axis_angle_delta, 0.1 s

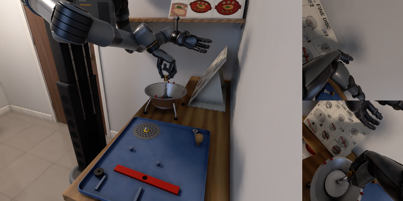R 442 99 184, -1 -1 -100, 91 41 -1, 14, tips 17 31 123, 25 62 124, 6 62 124, -14 43 57. L 552 179 354, 58 -79 17, -77 -48 42, 96, tips 17 13 122, 29 -106 123, 6 -107 125, -18 -107 121. Base. Camera 810 -637 467, -47 76 -45, 85 52 -1

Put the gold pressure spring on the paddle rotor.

right position: -0.1 0.1 -1.4; rotation: 0.83 -0.55 0.00 0.6; gripper: 0.0; thumb: 0.1 0.8 -0.2; index: 0.0 -0.3 -0.1; middle: 0.0 -0.5 -0.2; ring: 0.0 -0.1 0.0
left position: 0.0 0.0 0.0
base: 0.0 0.0 0.0
